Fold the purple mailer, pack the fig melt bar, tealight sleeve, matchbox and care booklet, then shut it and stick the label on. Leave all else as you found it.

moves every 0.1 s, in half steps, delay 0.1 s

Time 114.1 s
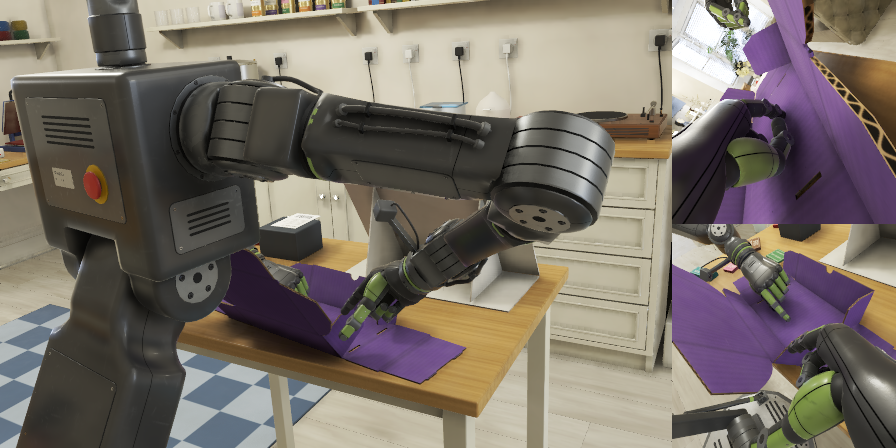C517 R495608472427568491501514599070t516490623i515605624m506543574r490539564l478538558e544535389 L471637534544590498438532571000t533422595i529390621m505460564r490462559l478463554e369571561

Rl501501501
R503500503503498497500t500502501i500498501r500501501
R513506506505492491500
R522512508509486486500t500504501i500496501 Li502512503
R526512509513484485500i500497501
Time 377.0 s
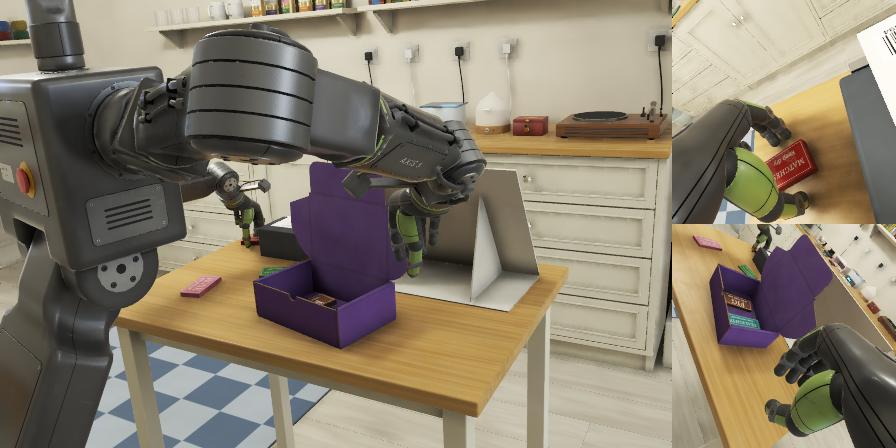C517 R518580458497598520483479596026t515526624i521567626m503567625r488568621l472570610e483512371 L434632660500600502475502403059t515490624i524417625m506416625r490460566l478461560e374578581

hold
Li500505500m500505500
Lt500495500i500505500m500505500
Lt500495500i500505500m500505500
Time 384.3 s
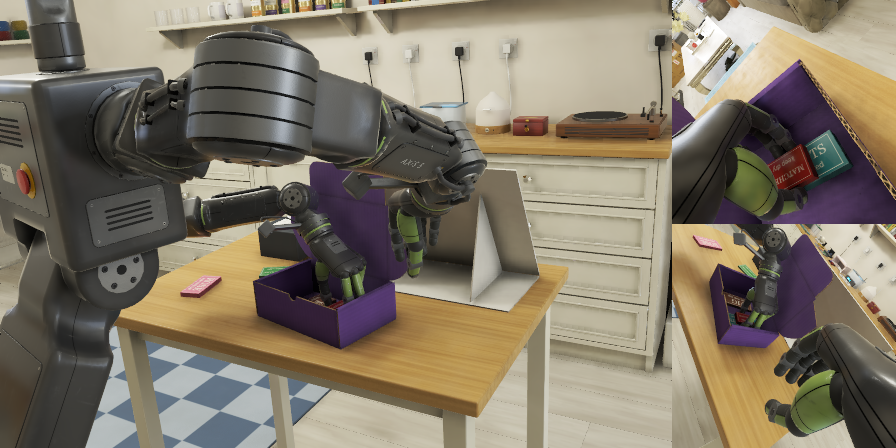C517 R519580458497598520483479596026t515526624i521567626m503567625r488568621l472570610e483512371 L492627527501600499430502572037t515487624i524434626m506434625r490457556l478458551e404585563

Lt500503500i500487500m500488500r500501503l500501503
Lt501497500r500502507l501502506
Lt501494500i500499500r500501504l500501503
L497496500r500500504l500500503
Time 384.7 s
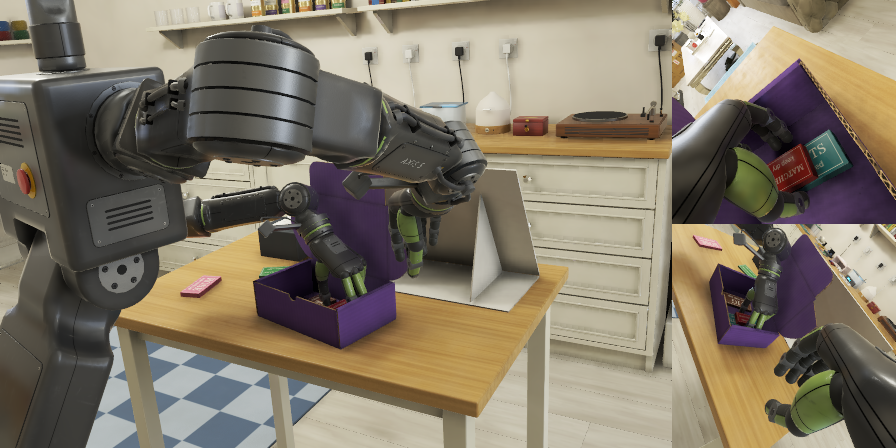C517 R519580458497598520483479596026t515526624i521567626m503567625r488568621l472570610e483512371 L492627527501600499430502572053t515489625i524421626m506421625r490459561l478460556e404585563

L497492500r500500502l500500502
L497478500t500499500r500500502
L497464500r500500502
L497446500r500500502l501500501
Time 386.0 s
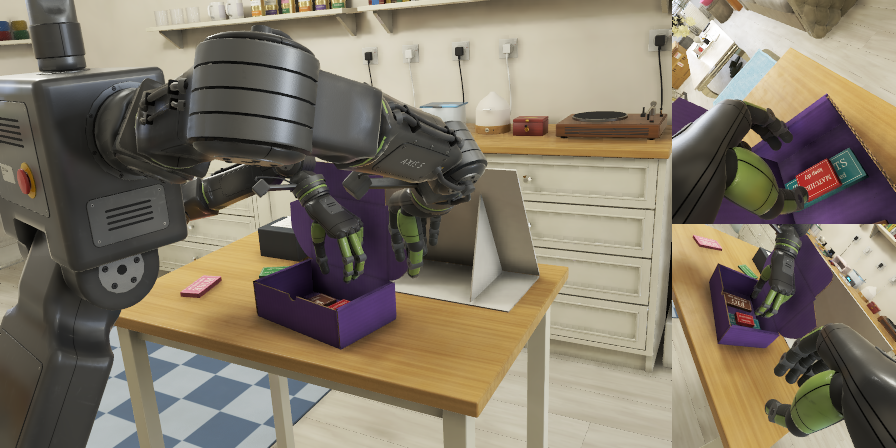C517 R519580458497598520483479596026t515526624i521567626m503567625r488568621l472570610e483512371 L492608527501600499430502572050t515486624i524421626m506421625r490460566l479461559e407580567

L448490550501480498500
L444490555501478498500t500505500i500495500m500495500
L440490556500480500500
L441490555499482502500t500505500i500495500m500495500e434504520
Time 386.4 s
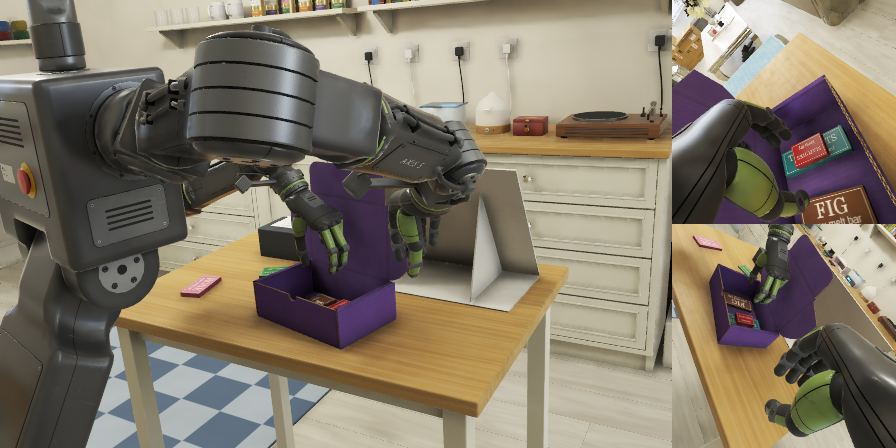C517 R518580458497598520483479596026t515526624i521567626m503567625r488568621l472570610e482512371 L482607537502600500421502562058t515490625i524417626m506417625r490460566l479461559e395581573

L444490555497482500500
L442492556497482500500t500505500i500495500m500495500
L441494558496484499500
L443494559496486499500t500505500i500496500m500495500
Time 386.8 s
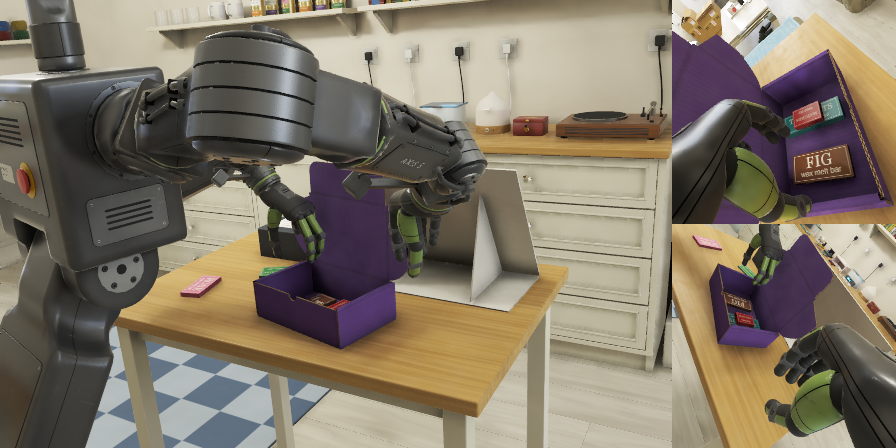C517 R519580458497598520483479596026t515526624i521567626m503567625r488568621l472570610e483512371 L470605549502600498413502550068t515495625i524411626m506411625r490460566l479461559e379581577

L444496560496486499500m500497500
L447500563494486498500t500505500i500496500m500496500
L453504565493488499500m500497500
L459506567494486500500t500505500i500495500m500495500
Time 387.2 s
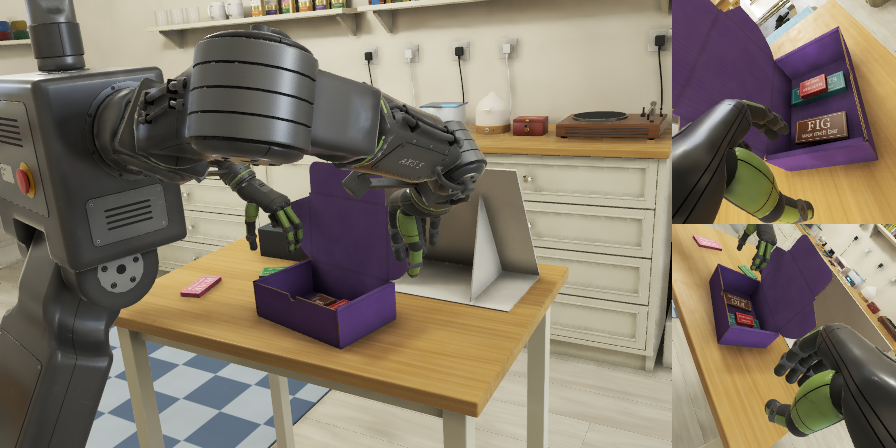C517 R518580458497598520483479596026t515526624i521567626m503567625r488568621l472570610e483512371 L458604563504600495409506540079t515500625i524407626m506406625r490460566l479461559e363578580

L465510570497484500500t500503500
L472518573499484502500t500504500i500495500m500495500
L486522572499482502500
L500526571502480501500t500504499i500496499m500495500
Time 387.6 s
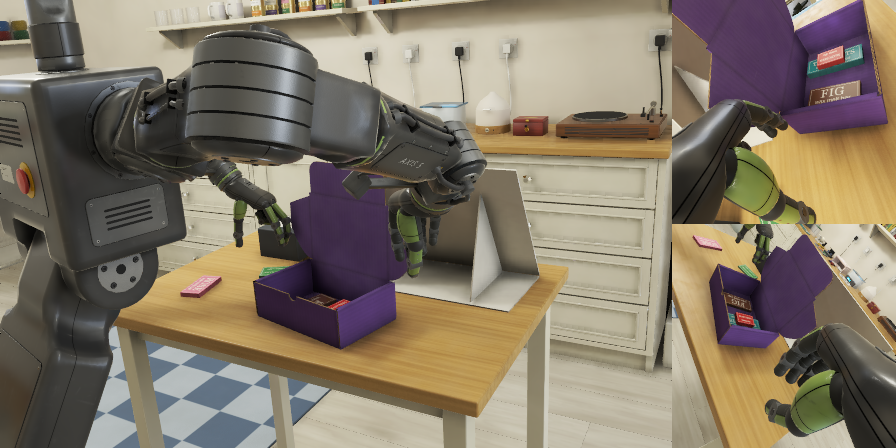C517 R518580458497598520483479596026t515526624i521567626m503567625r488568621l472570610e483512371 L451607578504600492405506529090t515505625i524401626m506401625r490460566l479461559e354574581

L512530570506478502500m500497500
L520534564509478505500t500504499i500497499m500496500
L525532555510480503500
L524528546509484502500
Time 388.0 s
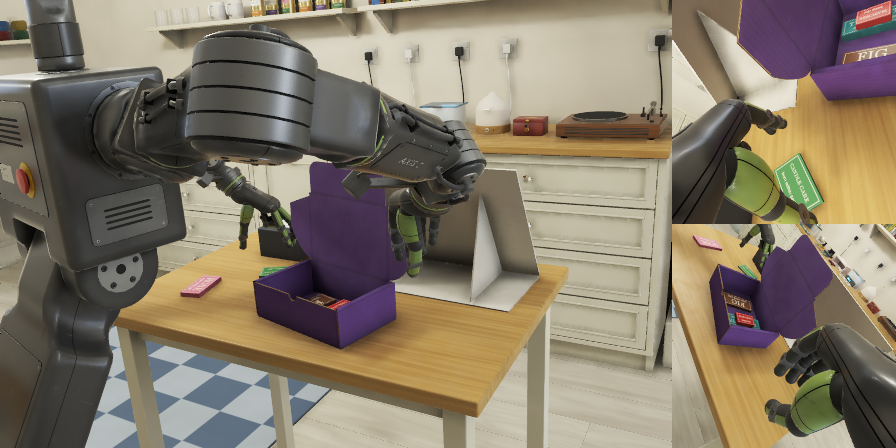C517 R518580458497598520483479596026t515526624i521567626m503567625r488568621l472570610e483512371 L453614593503600495401503514096t515510624i524399626m506396626r490460566l479461559e356575582

L512516526506490502500
hold
L497496500
hold
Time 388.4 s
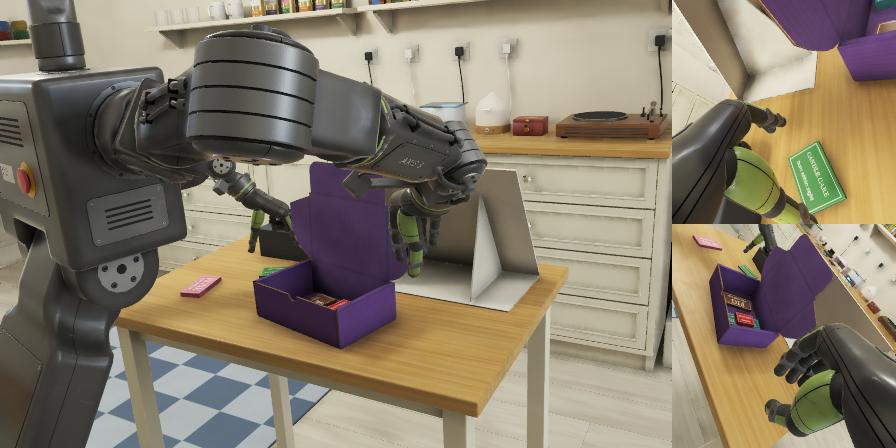C517 R519580458497598520483479596026t515526624i521567626m503567625r488568621l472570610e483512371 L456618600501600500400501506096t515511623i524396625m506395626r490460566l479461559e361577581

hold
hold
L497522500498502499500
L494546500498504499500
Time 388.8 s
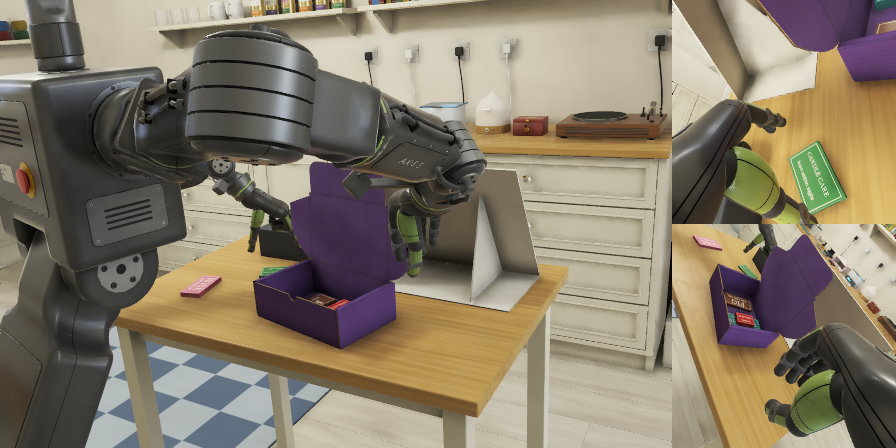C517 R519580458497598520483479596026t515526624i521567626m503567625r488568621l472570610e483512371 L456619600501600500400501506096t515511623i524396625m506395626r490460566l479461559e361576581

L493552499
L494544498501502498500
L498538499
L498534499
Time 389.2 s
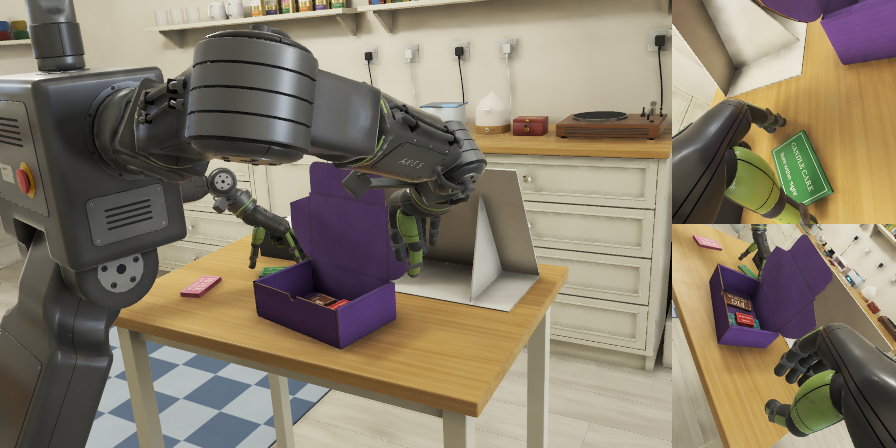C517 R518580458497598520483479596026t515526624i521567626m503567625r488568621l472570610e483512371 L456629599502600499400502508096t515511623i524396625m506395626r490460566l479461559e360579579

L498520499
hold
hold
hold
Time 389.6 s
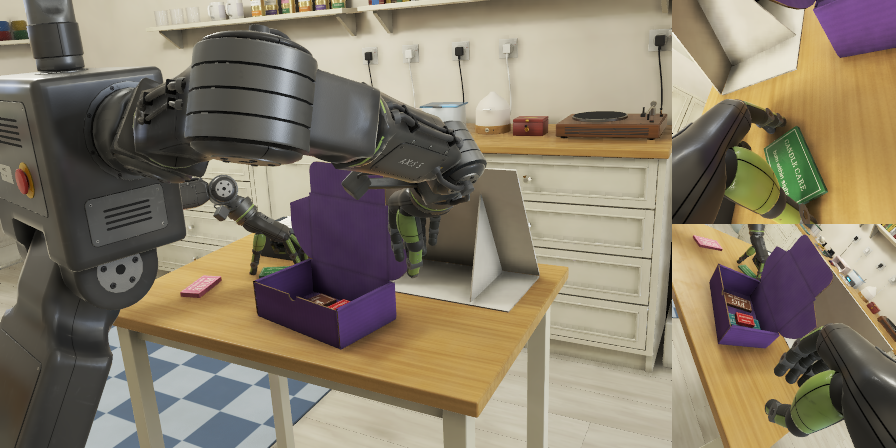C517 R518580458497598521483479596026t515526624i521567626m503567625r488568621l472570610e483512371 L456632599503600500400503508096t515512623i524396625m506395625r490460566l479461559e361581578

Lt501495501i500504500m500505500
L497504500i500504500
Lt500493501i500503500m500505500
Lt500490501i500499499m500506500
Lm500506500
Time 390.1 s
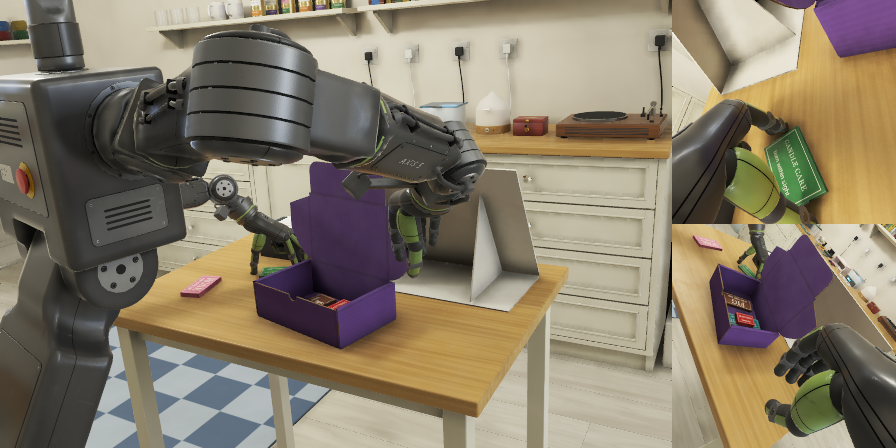C517 R518580458497598520483479596026t515526624i521567626m503567625r488568621l472570610e483512371 L456632599502600500400502508093t515509623i524403627m506400625r490460566l479461559e361581578

Lt500490501i500497498m500506500
L498506499500500500500t500492501i500492498m500506500
L498504499t500492501m500506501
Lt500492500m500505500
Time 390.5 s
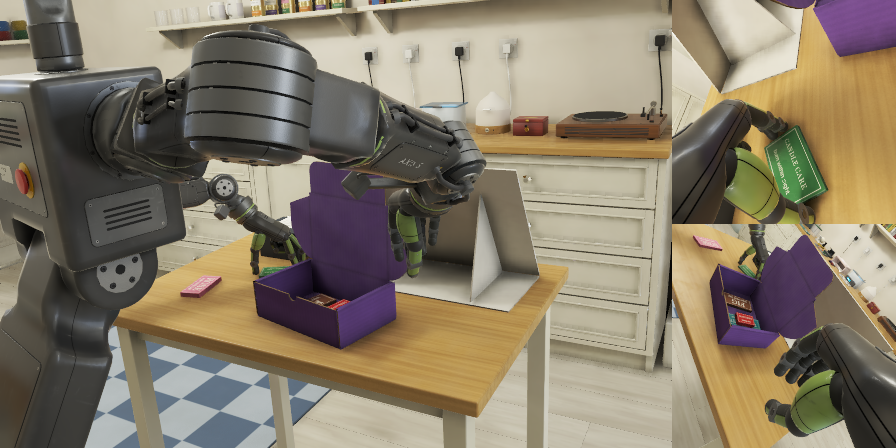C517 R518580458497598521483479596026t515526624i521567626m503567625r488568621l472570610e483512371 L456632599501600500400501508086t515504624i523401626m506406625r490460566l479461559e361580578

Lm500505500
Lt500492501m500505500
Lt500495501i500501500m500501500
Lt501490501i500503501m500504500r500500499l500500499
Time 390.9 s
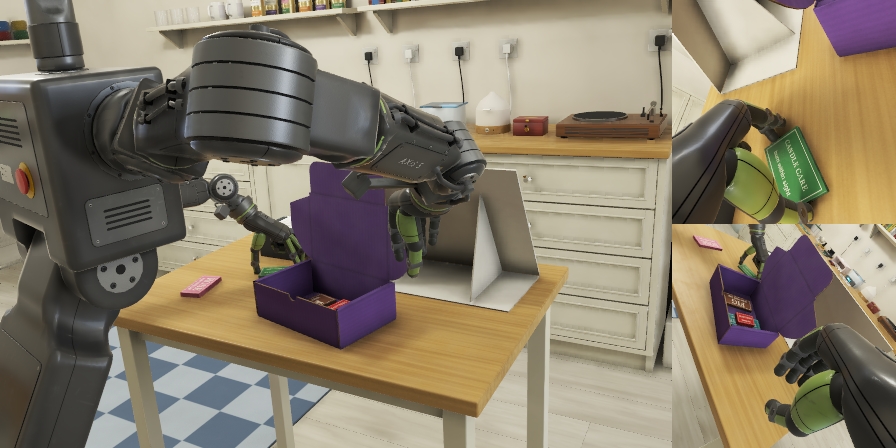C517 R518580458497598520483479596026t515526624i521567626m503567625r488568621l472570610e483512371 L456632599501600500400501508083t515501624i524397625m506409625r490460566l479461559e361580578

L497504500t501485501i500505501m500506500r500500497l500500497
Lt501483501i500503501m500507500
Lr500500497l501499497
Li500502500m500508499r500500497
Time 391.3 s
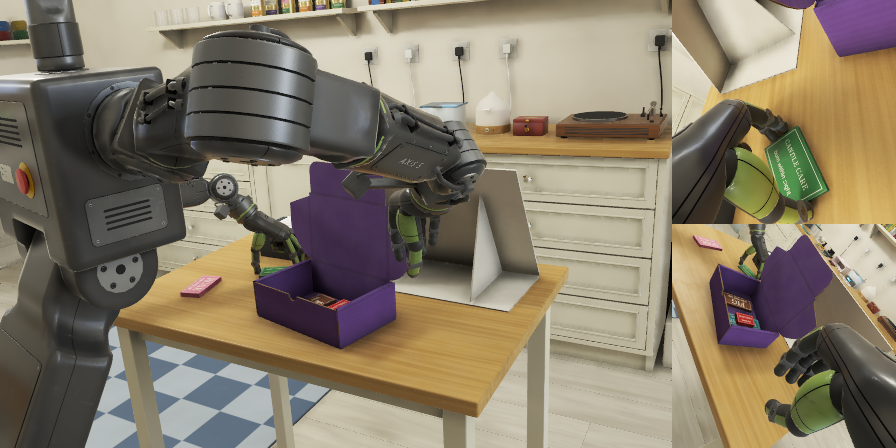C517 R518580458497598520483479596026t515526624i521567626m503567625r488568621l472570610e483512371 L455632600501600500400501508079t515499624i523402627m506409625r490460563l479461557e361580578

Ll501499498
L498502499r500500497l500500498
L498498499t500486500l500500498
L498494499r500499497l500500498
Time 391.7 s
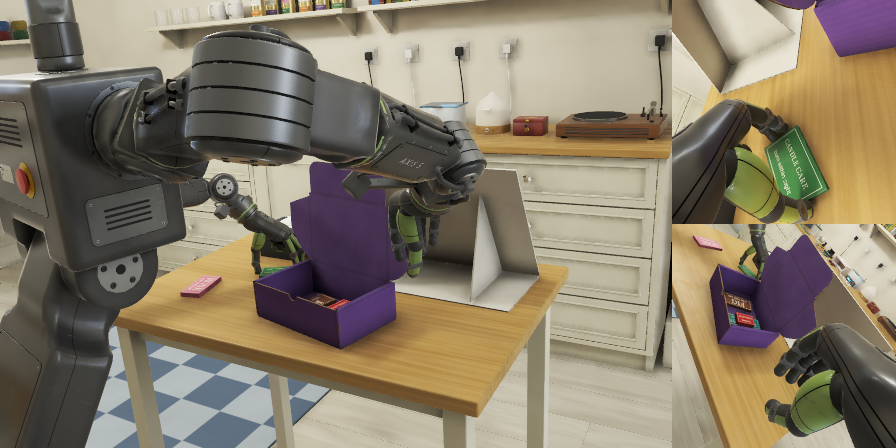C517 R518580458497598520483479596026t515526624i521567626m503567625r488568621l472570610e483512371 L456632599501600500400501508077t515498624i523404627m506408625r490460560l479460554e361580578

L498490499m500510499l500499498
L497488500t499488500i500502501m500511500
L497480500t499489500i500503501m500512500r500499499l500499499
L493462496500498500500
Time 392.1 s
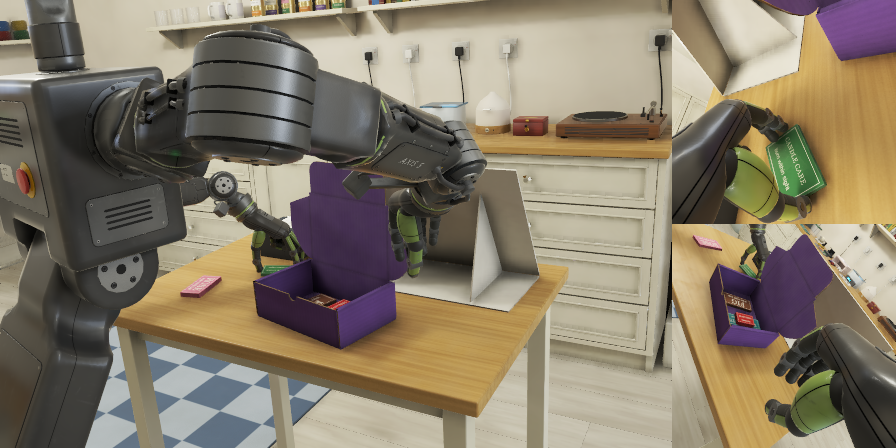C517 R519580458497598520483479596026t515526624i521567626m503567625r488568621l472570610e483512371 L456630599502600500400502508073t515494624i523404627m506409625r490459557l478459552e361580578

L488450487502496504500
L473450464505488509500t500488500i500501500m500512498r499499499
L461454441507478514500
L466452419504472514500
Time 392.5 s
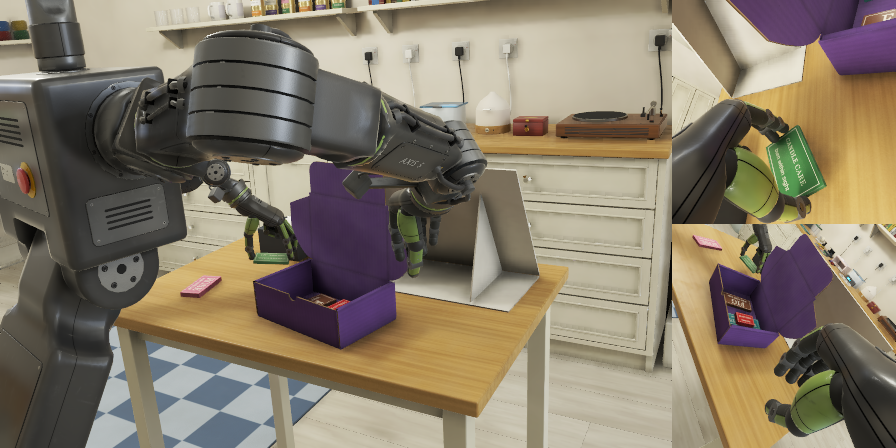C517 R519580459497598520483479596026t515526624i521567626m503567625r488568621l472570610e483512371 L452620594497600502400497501072t514495624i523405627m506410626r490458556l478458551e357577580

L482448412502468510500
L504448412499464504500
L522452411496462502500
L537460416496464499500
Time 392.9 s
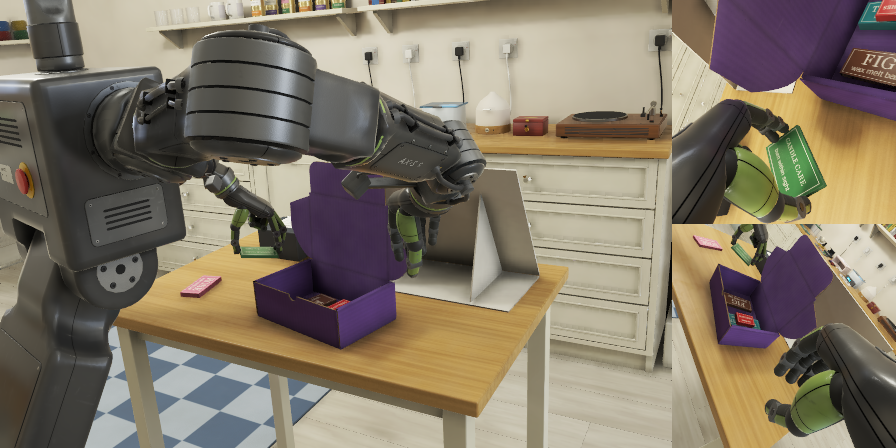C517 R518580458497598520483479596026t515526624i521567626m503567625r488568621l472570610e483512371 L449609576490599502403491477072t514495624i523405627m506410626r490458556l478458551e356580578

L548468418497464497500
L556480421500464494500
L562490427499464492500
L568502432501466490500
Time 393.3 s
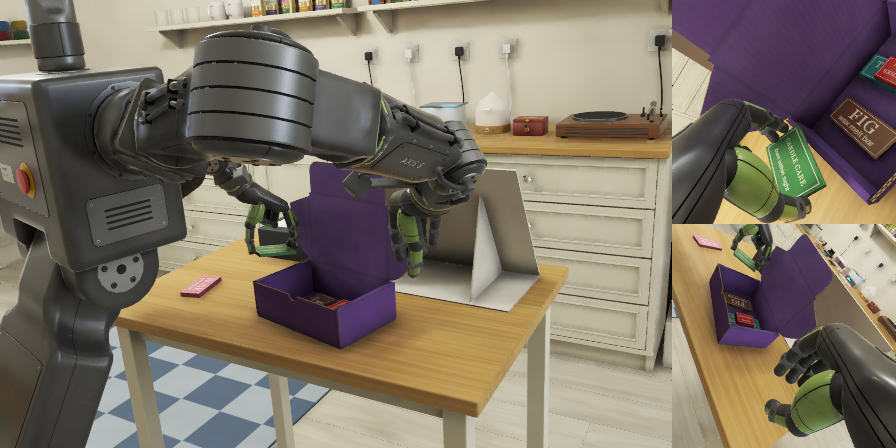C517 R519580458497598520483479596026t515526624i521567626m503567625r488568621l472570610e483512371 L461604558493600499413493451072t514495624i523405627m506410626r490458556l478458551e376588571

L568512437503468490500
L561518446505470491500
L549518460504476493500
L526510478
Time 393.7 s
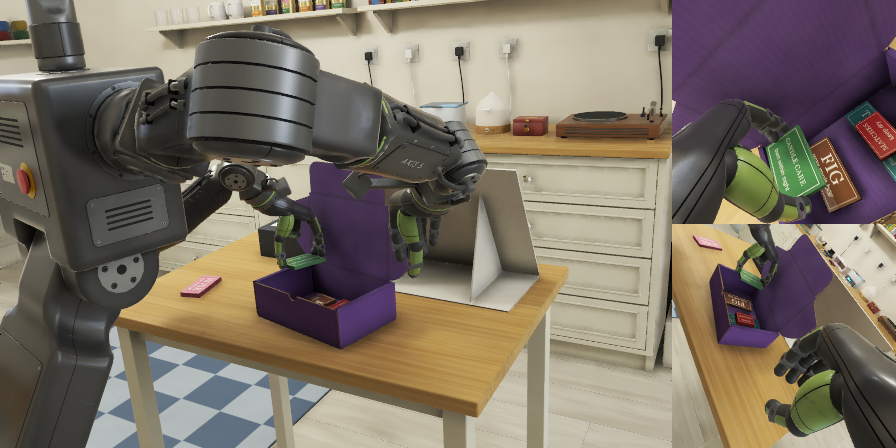C517 R519580458497598520483479596026t515526624i521567626m503567625r488568621l472570610e483512371 L475607545500600500427500432072t514495624i523405627m506410626r490458556l478458551e393593557

L506502492501496498500
hold
hold
L493522499
